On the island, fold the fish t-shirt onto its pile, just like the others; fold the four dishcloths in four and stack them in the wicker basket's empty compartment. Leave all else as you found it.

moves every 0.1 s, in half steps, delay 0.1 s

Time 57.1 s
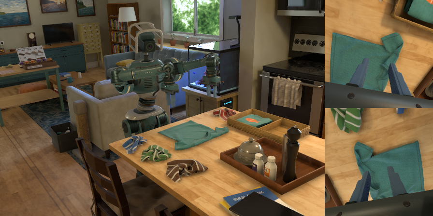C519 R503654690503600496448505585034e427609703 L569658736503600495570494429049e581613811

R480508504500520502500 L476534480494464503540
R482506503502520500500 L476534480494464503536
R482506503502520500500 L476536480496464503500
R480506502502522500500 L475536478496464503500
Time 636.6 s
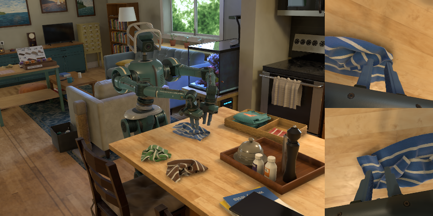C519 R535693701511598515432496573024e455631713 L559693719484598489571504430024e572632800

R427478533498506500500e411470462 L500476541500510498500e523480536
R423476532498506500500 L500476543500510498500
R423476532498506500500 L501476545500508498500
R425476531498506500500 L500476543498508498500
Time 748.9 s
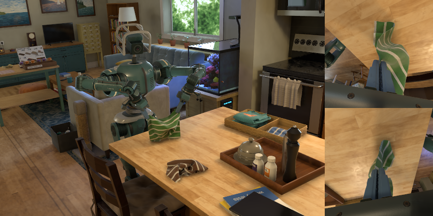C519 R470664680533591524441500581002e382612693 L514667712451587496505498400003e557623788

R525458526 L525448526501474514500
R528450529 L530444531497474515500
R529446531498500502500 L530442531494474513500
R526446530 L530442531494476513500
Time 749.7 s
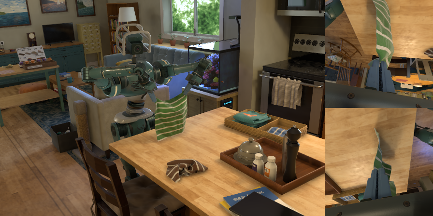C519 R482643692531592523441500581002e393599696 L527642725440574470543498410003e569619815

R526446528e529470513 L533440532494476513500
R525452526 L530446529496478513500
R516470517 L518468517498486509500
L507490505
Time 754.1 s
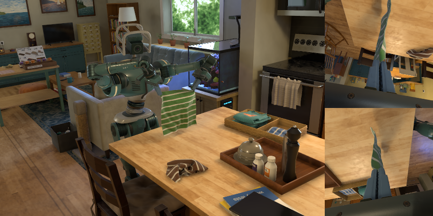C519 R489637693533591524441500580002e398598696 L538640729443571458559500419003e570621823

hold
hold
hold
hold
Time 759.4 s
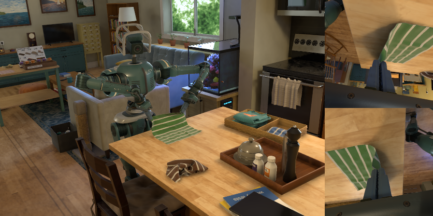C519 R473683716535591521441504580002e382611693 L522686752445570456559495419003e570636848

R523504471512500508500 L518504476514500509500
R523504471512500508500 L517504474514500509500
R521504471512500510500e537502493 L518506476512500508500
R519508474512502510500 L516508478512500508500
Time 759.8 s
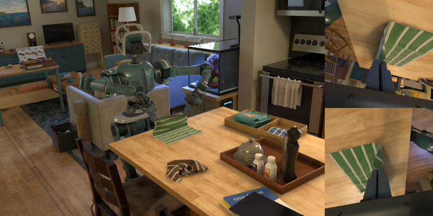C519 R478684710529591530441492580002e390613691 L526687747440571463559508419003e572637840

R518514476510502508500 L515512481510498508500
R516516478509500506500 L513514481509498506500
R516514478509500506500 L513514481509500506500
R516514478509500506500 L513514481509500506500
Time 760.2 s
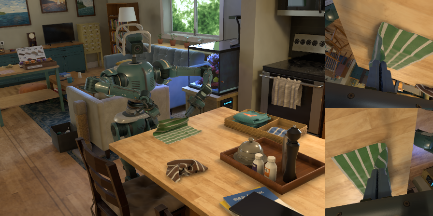C519 R481687705523590537442483579002e397616689 L530690742436570468558517420003e572639833

R518516478509500506500 L513514481509500506500
R516518478509500506500 L513516481511500506500
R516520478509500506500 L513518481513500504500
R516522478509500506500 L513520483513502504500
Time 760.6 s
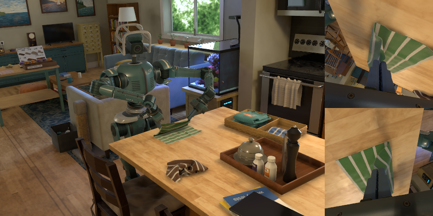C519 R485691700519588543443474578002e404621688 L532693738433569474557526422003e571641825

R516522478510500508500 L513520483511502504500
R517522480510500508500 L513518481511500504500
R517522480509500506500e539518502 L513518481513500504500
R515522481509502506500 L511522484513502504500
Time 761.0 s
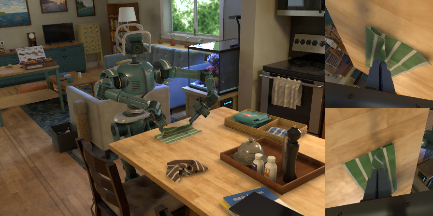C519 R489696695514585550444465575002e413626688 L535697734430569481555535425003e570643817

R513526483512502508500 L509524486513502504500
R511528484512500508500 L509524486513502504500
R511524486509500506500 L509522486513502504500e487506456
R507514493505500505500 L507514493509500502500
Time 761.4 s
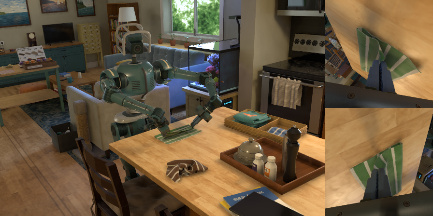C519 R491702691509582557447456572002e421632689 L538703731428568489553545428003e567645808

R502506498 L502504498
R500500500500500500500
hold
hold
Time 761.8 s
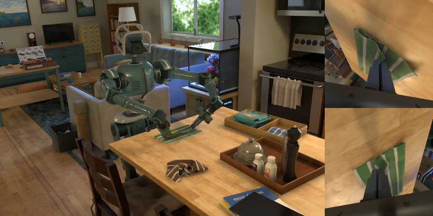C519 R492702691509581557447455572002e422633690 L538703731428568490553545428003e567645807

hold
R498500498
hold
R500500498
hold
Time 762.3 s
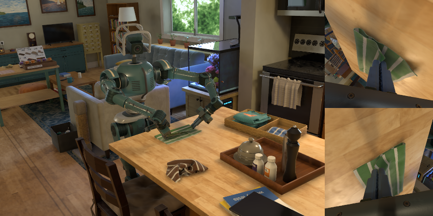C519 R491702691509581557447455572002e422633690 L538703731428568490553545428003e567645807

hold
R504504497502500502500 L505502495504502501500
R507508493505500505500 L508506490507504503500
R508510490507500505500 L506508491507504503500
R506510491507502505500 L506506491509502502500
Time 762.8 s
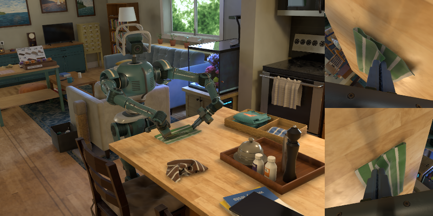C519 R492703690507580560448452571002e427636691 L539704729427568493551548429003e565646803

R507510493505502505500 L506506491509502502500
R508508490505500503500 L506508491509502502500
R508508490507500503500 L508508490507502503500
R508508490507500505500 L508506490507500503500
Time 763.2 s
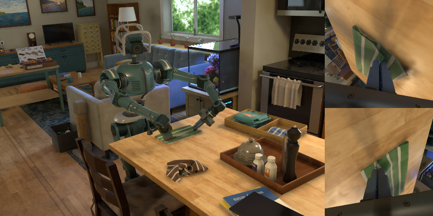C519 R494705687505577563450447569002e433641694 L541705727425567498549553431003e562648796

R508508488505500505500 L506504491507500503500
R506506491505500503500 L506504491505500503500
R503504495
hold
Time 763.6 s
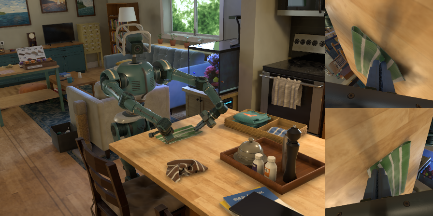C519 R495707685503575566452443567002e441645699 L542706725424565501548557433003e559649792

L500500500
hold
hold
R500500500500500502513 L500500500500500502512
hold
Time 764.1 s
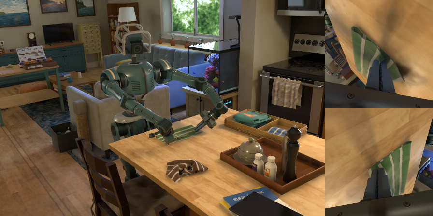C519 R495707685503575566452443567002e442646699 L542706725424565501548557433003e559650791

hold
hold
hold
hold
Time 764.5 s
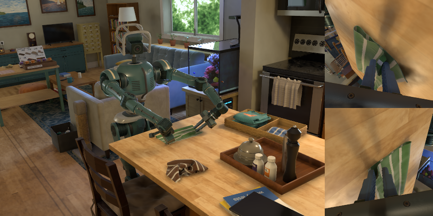C519 R495707685502575566452443567015e442646699 L542705725423564501547558433014e559649791

R499496494497500496500 L508500498497500496500
R496492489495500495500 L514496497495500495500
R495488487495500495500 L514490499495498495500
R496488489493500495500 L514488499495500495500
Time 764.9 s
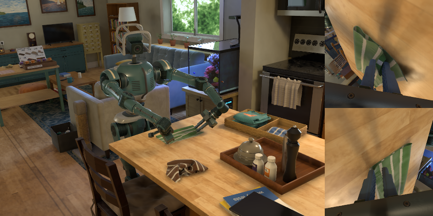C519 R495705683505577564451446568015e438643697 L544704725425566499549554432015e560648793

R496488491493500497500 L514488499493500495500
R496488489493502495500 L514486499493500493500
R493478487487500494500 L516476501489502488500
R489466488482498493500 L516466501489502484500
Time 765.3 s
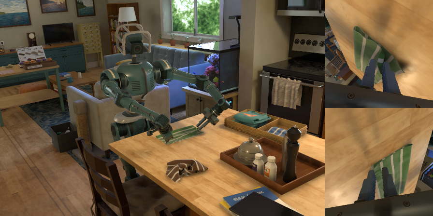C519 R494702681507581558449453572015e432638693 L548701725429570495551547428015e562645796

R487460488478498492500 L517460503486502480500e522458528
R489460488478498490500 L517460505486504480500
R489460488478498490500 L519460504486504480500
R490462490480498492500 L517464503488504480500
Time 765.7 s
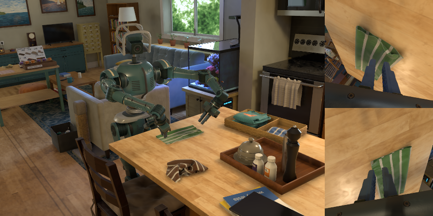C519 R491693678512589544445469578015e420627689 L551692726440579489555531423015e566637803

R495476493489498496500 L510478500
L504492499497500496500
hold
hold
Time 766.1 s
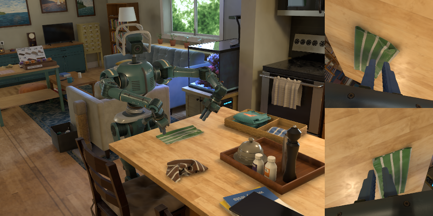C519 R491690677514591540444474579015e418625689 L553689726444582487556526421015e567634805

R501500504497486496517 L484500501502490498517
R501500506495474495500 L471500500505480495500
R501502506495470493500 L467498498505478495500
R501502506495470493500 L467498498505478493500e505482513
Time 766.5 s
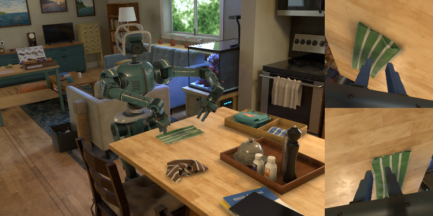C519 R491690678511591539432478570032e419625689 L548689726449584483566526429032e568633808

R501502506493470493500 L467498498505478493500e503476516
R501500506493470493500 L467498498503476493500
R501500506495470495500 L469498500503476495500
R503500506495470495500e511494504 L469498498505478495500
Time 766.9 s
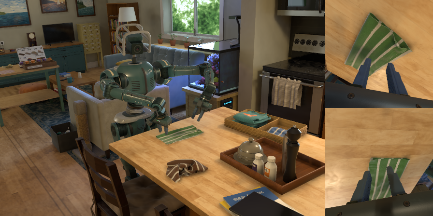C519 R491690680506593537416485552032e420626690 L541689725457587477579524443032e569628811

R503502506493470493500 L467500498505478493500
R503500506493470493500 L467498498505478493500
R501500506495470493500 L467498500505478495500
R503502506495470493500 L467498500505478495500
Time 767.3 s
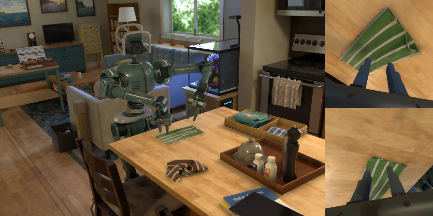C519 R492690681503594533406491532032e422625690 L534689725465590474588522458032e568624810

R503502504495470493500 L467500500505476493500
R501500506495470495500 L467500500505476493500e488468482
R501502506493470495500 L467498500505478495500e486466478
R503500506493470493500 L469498500505478495500
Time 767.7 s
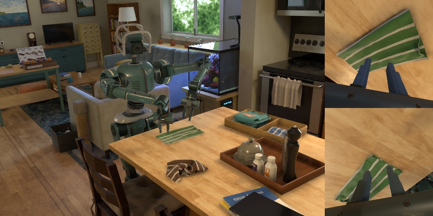C519 R492691682500596529400497509032e422625690 L526688725475593472595518476032e566617807

R503500504495470493500e502492502 L468500502505478493500
R503502504495470493500 L467498500505476493500
R503506506495474495500 L464502495505474493500
R504510507495480497500 L463508489507474493500
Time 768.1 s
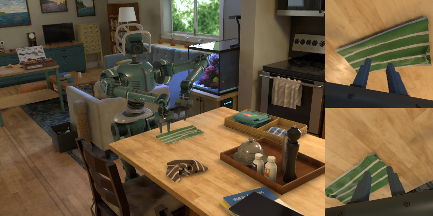C519 R493691683498597525401502487032e423624691 L519689725486595472599513494032e562611801

R504510507495482497500 L463510487507472493500
R504510507497480494500 L461510487505472493500
R504510507497480494500 L461510489505472493500
R504512507495482497500 L461510489507472493500e453480450
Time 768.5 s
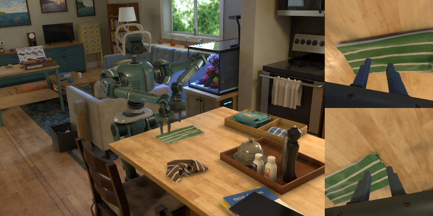C519 R494694685498598522404504472032e423625690 L511691722498597474599507516032e554607790

R504512507495482497500 L461508489507472493500e452484450
R502510508497480496500 L461508489507472493500e450488451
R501510506497480494500 L461510489507472493500
R503510506495482495500 L463510489507472493500
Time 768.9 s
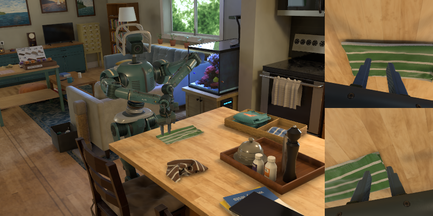C519 R494696686498598518410506458032e423626690 L503693719509598480593499537032e542604779

R504510507495482497500 L461510489505472493500
R504510507497482496500 L461510487505474493500
R503510506499488496500e504496501 L464514483504484497500
R501510504e504494501 L466518474
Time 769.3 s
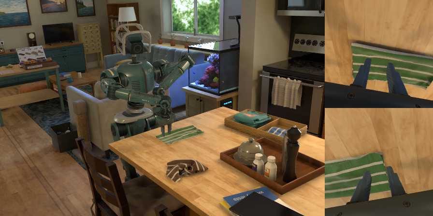C519 R495698688499599516416507447032e423626691 L494695716517598486585493553032e531606770

R501508504e502502500 L468518472
R500508502e504506499 L468518472500500500500
R500510502e502506500 L468520472
R500508502e502504500 L470518473
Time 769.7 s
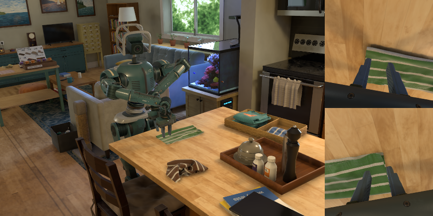C519 R495700688499599516416507447032e424627691 L487699709517598486584493553032e524611764

R500504502e502502500 L480510483
Re502502500 L493504495
hold
R500500500 L502500500
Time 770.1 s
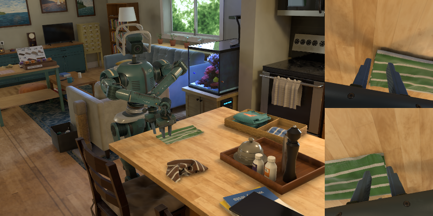C519 R495701689499599516416507447032e424627691 L485701707517598486584493553032e521613762

R500502500 L502502500
R500510500 L502510500
R500520500 L504520501
R500524498 L506524501
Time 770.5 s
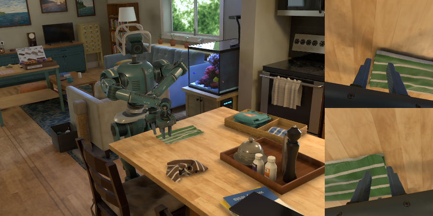C519 R495703689499599516416508447032e424628690 L485703707517598486584493553032e522614762

R498522498 L506520501
R498514498 L502512502
R500504500 L500504500
hold
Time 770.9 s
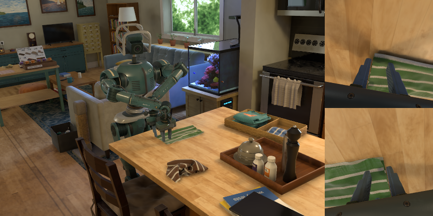C519 R495706689499599516416508447032e424630690 L486706707517598486585493553032e522616762

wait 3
R500504500 L500502500
R500508500 L500506500
R500512500 L500508500
R500512500 L500508500
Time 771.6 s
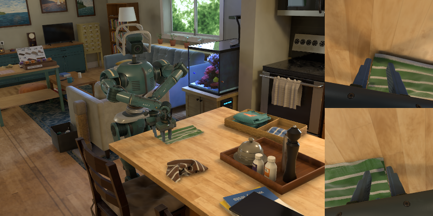C519 R495707689499599516416508447032e424631690 L486707707517598486585493553032e522617762

R500510500 L500508500
R500508500 L500508500
R500510500 L500508500e506516499
R500510498 L500506500e510520500
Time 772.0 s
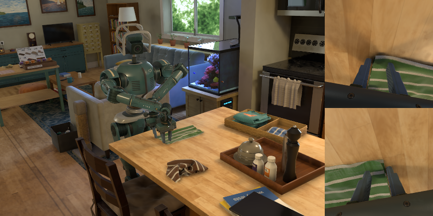C519 R495710689499599516416508447032e425632690 L486709707517598486585493553032e522619761

L502504500
R500502500
hold
hold
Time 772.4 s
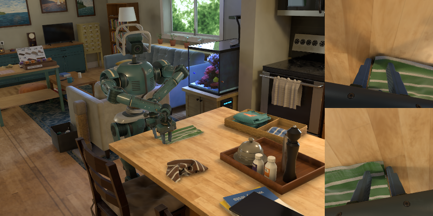C519 R495710689499599515416507447032e425633691 L486709708517598486585493553032e523620761

R500504500
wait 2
R502504500500500500468 L502504500500500500468
R502504502 L504504501
R504504501
R505504503 L502504502
R502504502 L502504502
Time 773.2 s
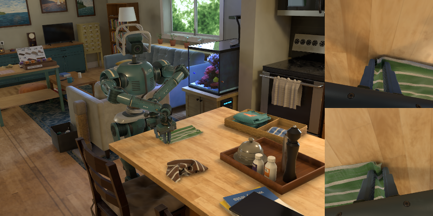C519 R495710689499599515416507447009e425633691 L487709708517598486585493553009e524620762

L502504502
R502504500 L503504504
R502504502500500502500 L505504503
hold
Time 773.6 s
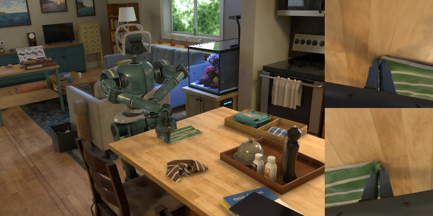C519 R496710689499599515416507447006e426633691 L487709708517598485585493553004e524620762

hold
hold
R502494502 L503494504
R505484503 L505484505
R507476503 L505476503
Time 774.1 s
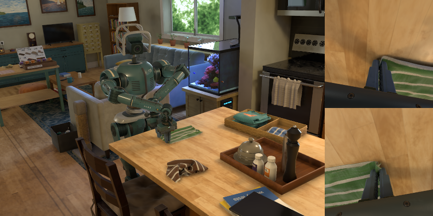C519 R496710690498599516415507447005e426632691 L488708708517598486585493553004e525618763

R505474503e502482502 L505476503
R505476503e500480502 L505476503
R505478503 L505476503
R505476503 L505476503
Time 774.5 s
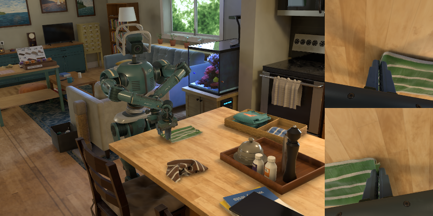C519 R497704690498599516416507447004e427629691 L489702709516598486585493553004e527615764

R505478503 L505478503
R502486502 L502488502
hold
hold
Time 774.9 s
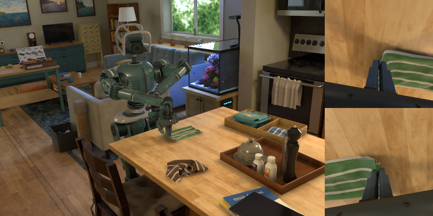C519 R498700691498599516416507447004e427627691 L489699710516598486585493553004e528613765

L500500500
R500498500 L502496502
R505482505500506502500 L509482506500504500500
R511464512498510502500 L517466513498510502500
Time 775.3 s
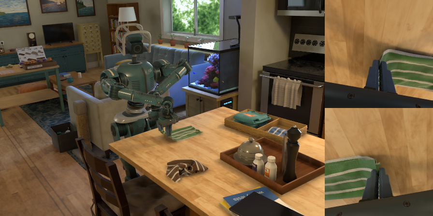C519 R498699691498599516414507449004e427627692 L490697710516598486585493552004e529612766

R511458516499512504500 L520458517498512502500e530468529
R511458516499512504500 L520458517498514502500e529468531
R511456514499512504500 L520458517499514504500
R511456514501512504500e512472510 L520458517499512504500
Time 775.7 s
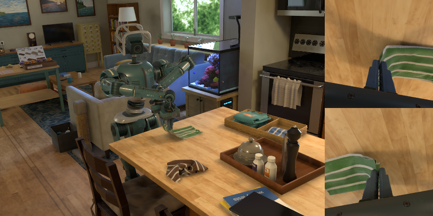C519 R501689694497599515410504457004e429622693 L494688714512598483590497543004e536606773

R511458514501514504500 L520458517498512502500
R511458514499514504500 L520458517498512502500
R511458514499512504500 L520458517498512502500
R511458514501514504500 L520456517498514502500
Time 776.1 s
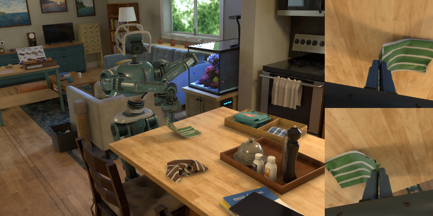C519 R504680697496599515406501466004e432616695 L499678718508598481594499535004e543602780

R505454515500520502500 L522454516500522502500
R501450514500528500500e491468506 L521452514500528500500
R497448515502532500500e487466505 L523450514500532498500
R497448517502532502500e487472505 L523448514500532500500
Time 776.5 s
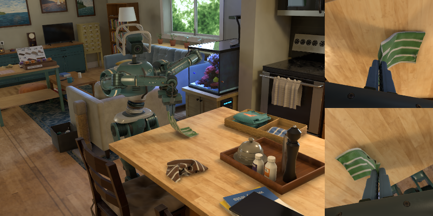C519 R504669701498599516401501485004e430610697 L503668721503598479599500515004e549600788

R499448516502532502500e489472506 L523450514500532500500
R499450516502534502500e485472507 L523450514500532498500
R497450515502534500500e485470507 L521448514500534498500
R497448515502532500500 L523450514502532500500
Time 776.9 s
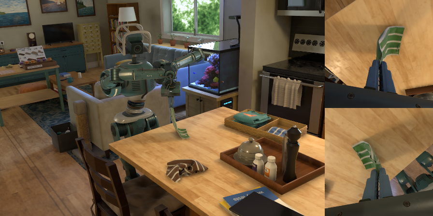C519 R504657704502598518401500511004e428604698 L508656725498598479599500490004e553599796

R499448515502532500500 L523450514502532500500
R499450515502532500500 L521450514500532500500
R493454516502532500500 L514454507500532498500e503492514
R487456515502532500500 L508458500500532498500e500492508
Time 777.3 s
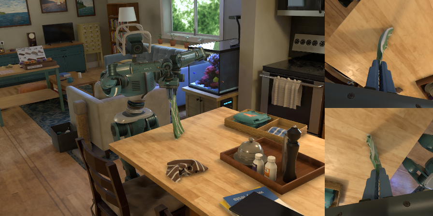C519 R503646708507598518406500535004e424598700 L512645727493598481594500466004e556598801

R484458513502532500500 L504458497500532500500e498496500
R484458513502532500500 L504460499500532500500
R484458513500532500500e476468513 L504460499500534500500
R484458513500532500500e476468515 L504458499500534500500
